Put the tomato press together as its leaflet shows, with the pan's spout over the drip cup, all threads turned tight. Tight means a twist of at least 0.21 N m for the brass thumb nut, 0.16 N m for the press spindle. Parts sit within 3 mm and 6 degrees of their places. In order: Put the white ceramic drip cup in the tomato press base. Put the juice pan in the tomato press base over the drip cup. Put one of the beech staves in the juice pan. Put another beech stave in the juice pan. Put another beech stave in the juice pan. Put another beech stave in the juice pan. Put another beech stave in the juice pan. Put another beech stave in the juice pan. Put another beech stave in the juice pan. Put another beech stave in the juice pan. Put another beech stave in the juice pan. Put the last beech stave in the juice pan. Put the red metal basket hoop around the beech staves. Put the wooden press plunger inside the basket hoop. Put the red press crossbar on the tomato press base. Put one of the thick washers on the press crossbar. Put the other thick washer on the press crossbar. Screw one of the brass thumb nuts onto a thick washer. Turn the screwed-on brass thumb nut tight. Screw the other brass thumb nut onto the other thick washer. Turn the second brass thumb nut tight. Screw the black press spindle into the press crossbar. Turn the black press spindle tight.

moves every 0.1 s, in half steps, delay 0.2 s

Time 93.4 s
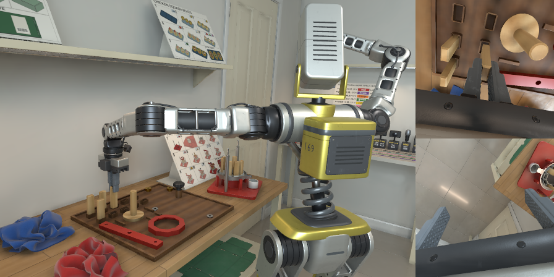C511 R623508585500600500403500474110e672479540 L417603507499600500583501444011e461533452

L579462569499498498500
L591474578499494498500
L595480580500486500500
L595480580502478499500
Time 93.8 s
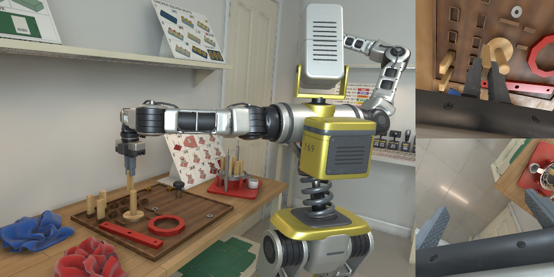C511 R623508585500600500403500474110e672479540 L434594521500600500584500446011e460534454

L596480582502472499500e488510558
Re504496500 L596482582499468498500e488506570
L595482580499464498500
L593478581500460500500
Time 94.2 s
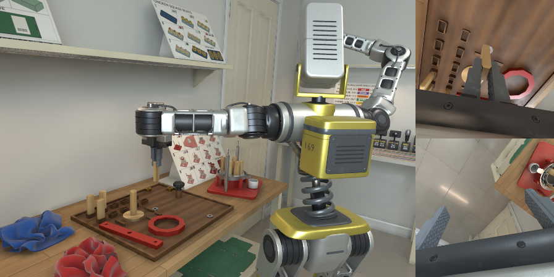C511 R623508585500600500403500474110e673478540 L458589541500600500594500467011e457536467

L595480580500458500500
L595480580502456499500
L595482580502456499500e517500602
L596480582500456500500e526498606
